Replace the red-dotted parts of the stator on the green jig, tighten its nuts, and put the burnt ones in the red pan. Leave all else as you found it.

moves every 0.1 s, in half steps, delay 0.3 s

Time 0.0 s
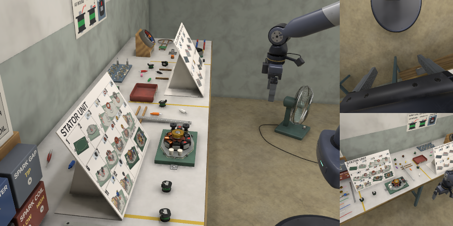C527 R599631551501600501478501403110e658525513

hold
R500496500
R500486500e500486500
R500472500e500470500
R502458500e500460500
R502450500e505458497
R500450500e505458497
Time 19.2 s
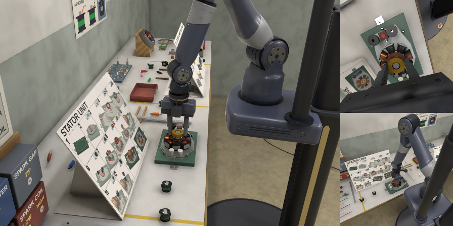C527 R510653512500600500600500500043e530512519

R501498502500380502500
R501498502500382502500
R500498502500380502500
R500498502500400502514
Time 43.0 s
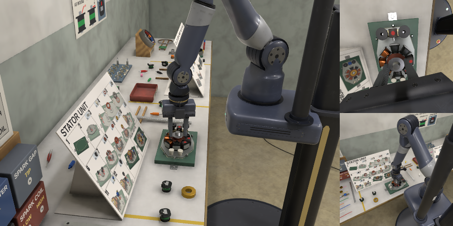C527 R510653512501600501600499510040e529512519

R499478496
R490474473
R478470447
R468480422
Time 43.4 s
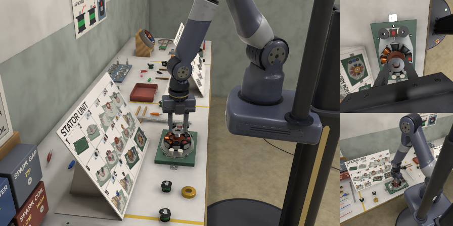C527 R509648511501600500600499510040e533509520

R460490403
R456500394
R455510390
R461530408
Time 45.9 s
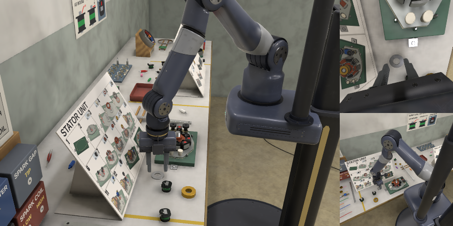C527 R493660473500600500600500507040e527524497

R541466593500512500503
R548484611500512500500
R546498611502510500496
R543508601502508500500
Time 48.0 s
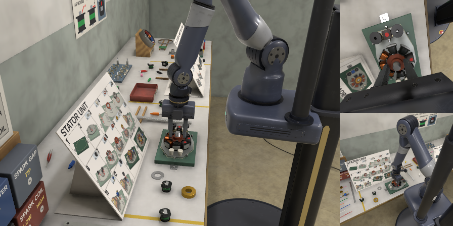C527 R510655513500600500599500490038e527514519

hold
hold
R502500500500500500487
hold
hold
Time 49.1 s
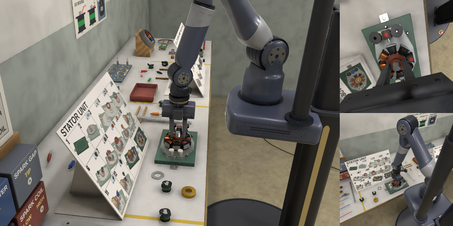C527 R510655513500600500599500490031e527514519

R500482500
R502482500
R502482500
R501482502
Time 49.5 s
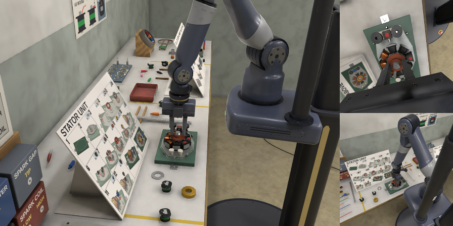C527 R510652513500600500599500490031e530511520

R501482502
R502478499
R504474491
R509474465
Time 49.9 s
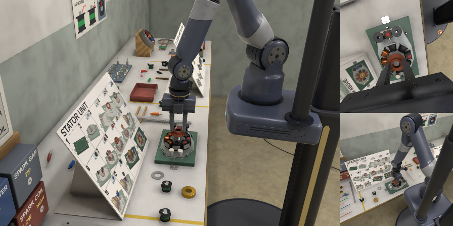C527 R510649513500600500599500490031e534508521

R514476435
R519484408
R523492392
R524504388
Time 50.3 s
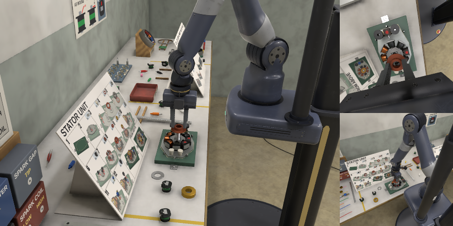C527 R511643507500600500599501490031e540505517

R524516388
R519534410
R512552435
R507568463
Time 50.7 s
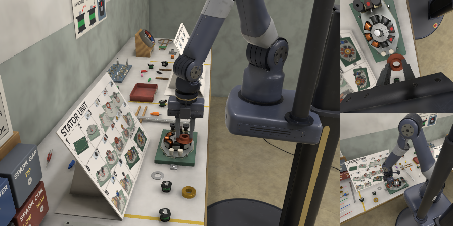C527 R516643484499600501599501490031e544508503

R502576482498500500500
R501564494
R502548500
R500530502
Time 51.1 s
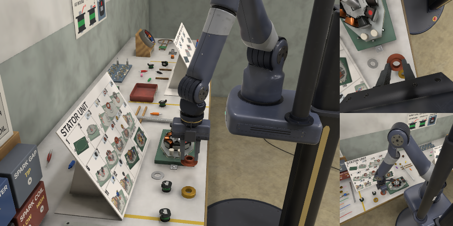C527 R518657471500600500599500490031e538518491

R500518502
R501508502
R501502502
hold
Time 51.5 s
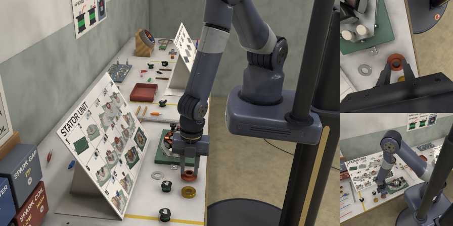C527 R518665471500600500599500490031e534525487

hold
R500498500500500500514
R500498500500500500509
hold
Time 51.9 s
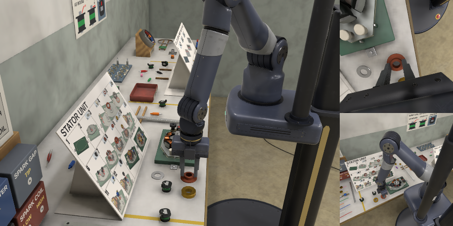C527 R518666471500600500599500490031e534525487

R501500502
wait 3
R501474502500506500500
R501446502500516500500
R502430509500524500500
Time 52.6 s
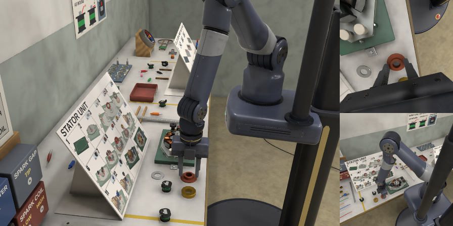C527 R518666471500600500599500490040e534525487

R502428517500530500486
R499434537500538500500
R496444559500542500500
R495466585500544500500
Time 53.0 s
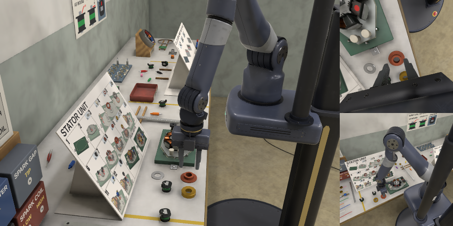C527 R518652472500600500596500474040e541515494

R495484604500546500500
R494498606500544500500
R494510591500538500500
R495526571500532500500
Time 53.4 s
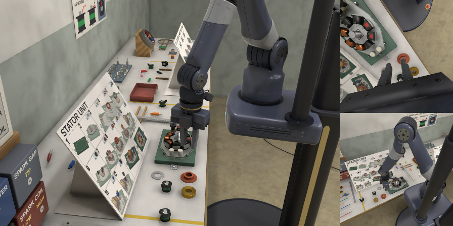C527 R517644486500600500585500447026e543506508

R498538549500526500500
R500538525502516500500
R500530508
R500518500
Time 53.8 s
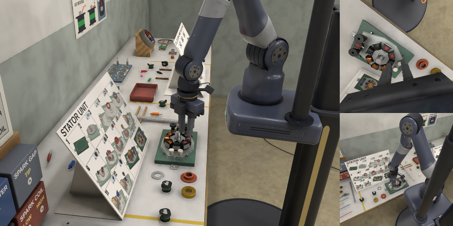C527 R516648504500600499567499426026e536508515

hold
hold
hold
R500508502
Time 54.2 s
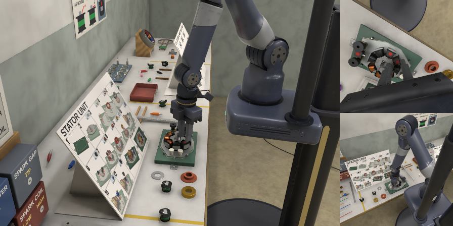C527 R516654505500600500563500423026e532512513

R500516502
R500518502
R501514502
R502508500
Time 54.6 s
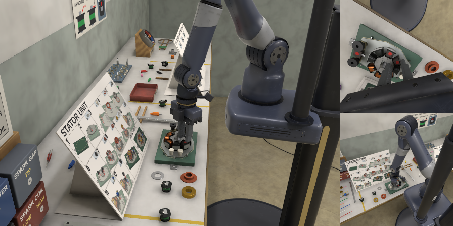C527 R516655506500600500564500423026e530513512

hold
hold
R501498502500500500488
hold
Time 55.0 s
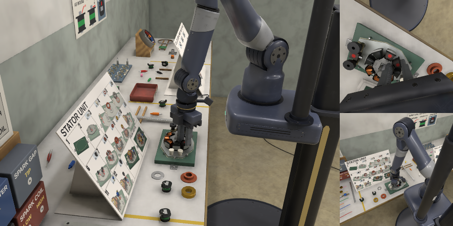C527 R516658505500600500564500423026e528515512

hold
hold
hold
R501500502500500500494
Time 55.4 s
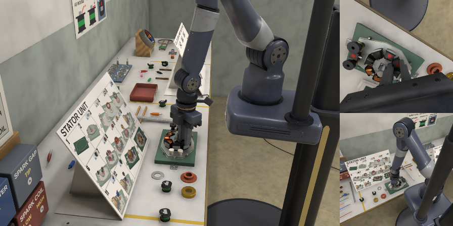C527 R516657506500600500564500423019e529515512

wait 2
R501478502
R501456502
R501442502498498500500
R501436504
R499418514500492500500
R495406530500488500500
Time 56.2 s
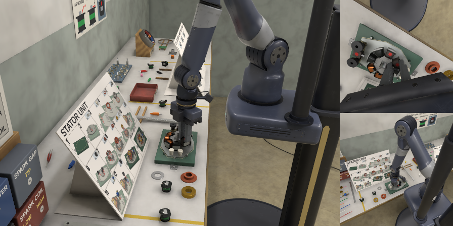C527 R516651506500600500564500423019e535509515

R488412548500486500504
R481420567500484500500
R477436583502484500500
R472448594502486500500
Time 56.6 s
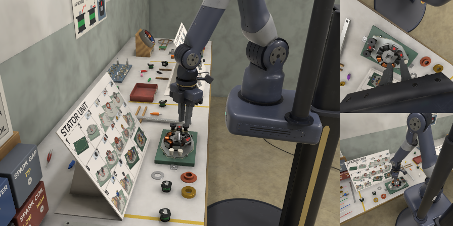C527 R514634510500600499568500427017e552498525

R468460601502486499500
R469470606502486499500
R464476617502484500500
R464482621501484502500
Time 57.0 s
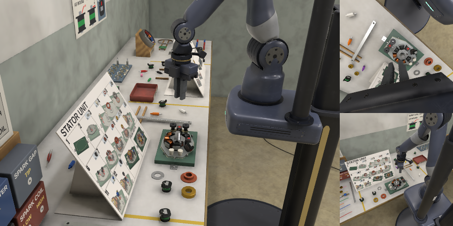C527 R509620528499600499576500435014e561494535

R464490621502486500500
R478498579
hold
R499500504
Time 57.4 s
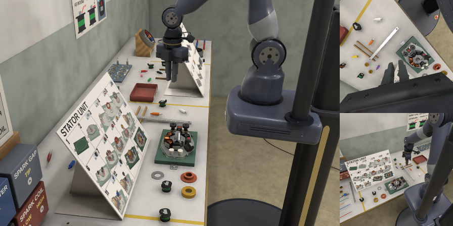C527 R500615556500600499584500445014e558495543

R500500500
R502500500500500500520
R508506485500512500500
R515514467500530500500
